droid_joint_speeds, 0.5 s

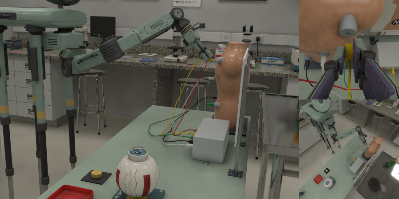R joints 34 107 -68 80 -109 85 46, 922 69 1119, 69 0 -72, 0 -100 0, 12. Torso joints 603. Base. Camera 1152 -1490 1294, -31 92 -25, 95 32 3

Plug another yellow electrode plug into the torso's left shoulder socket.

[-0.04, 0.00, -0.02, -0.08, -0.01, -0.02, -0.04, 1.00, 0.000, 0.000, 0.000, 0.000]
